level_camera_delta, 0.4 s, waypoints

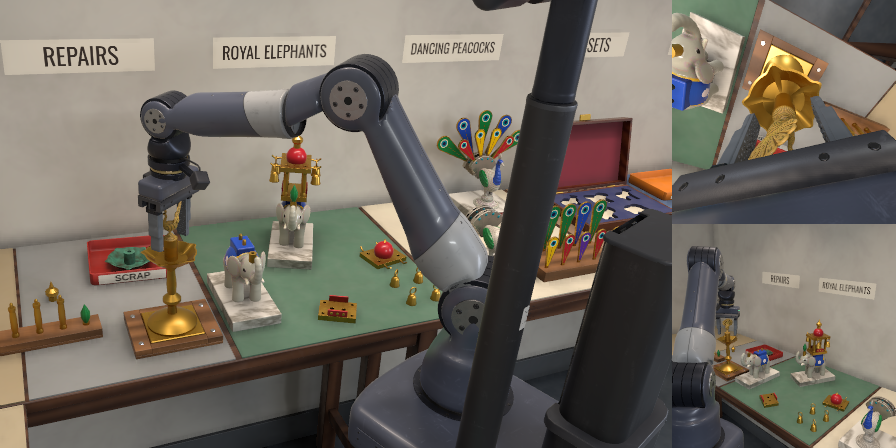R -247 602 1112, -1 100 0, -42 -1 -91, 64. Base. Camera 807, 4 45 89, 100 -8 0

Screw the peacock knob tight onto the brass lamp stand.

R500500501500452500458 B500499500
